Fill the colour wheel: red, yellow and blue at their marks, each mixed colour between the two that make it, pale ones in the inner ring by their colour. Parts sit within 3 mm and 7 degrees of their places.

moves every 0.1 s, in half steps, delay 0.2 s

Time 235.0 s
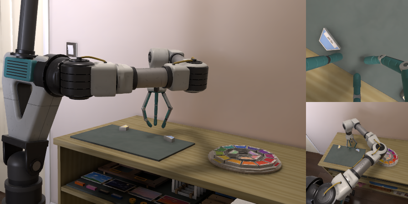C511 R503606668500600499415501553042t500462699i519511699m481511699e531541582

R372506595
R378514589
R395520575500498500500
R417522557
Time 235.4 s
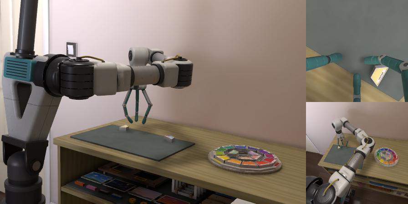C511 R481607684500600500414500552042t500462699i519511699m481511699e521541602

R447518537
R470514521
hold
hold
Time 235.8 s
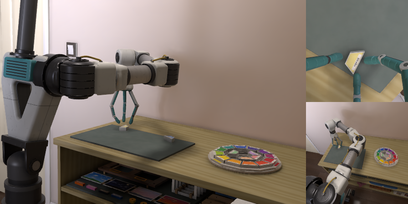C511 R468611694500600499414501551042t500462699i519511699m481511699e510542615

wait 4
R499500499
hold
hold
R500504497500492500500
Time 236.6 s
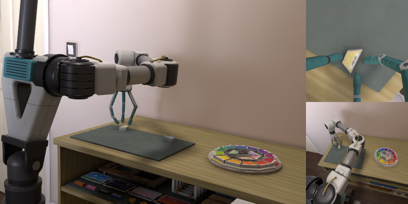C511 R468612694500600500414500551042t500462699i519511699m481511699e509543616

R502510496500484500500
R502516496500484500500
R502520496500488500500
R499520499
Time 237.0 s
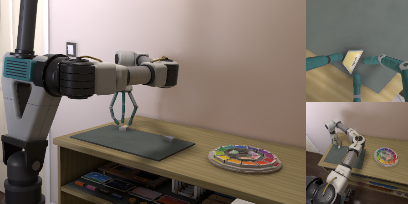C511 R468612694500600500412500548042t500462699i519511699m481511699e509544615

R499516499
hold
R497502500
hold
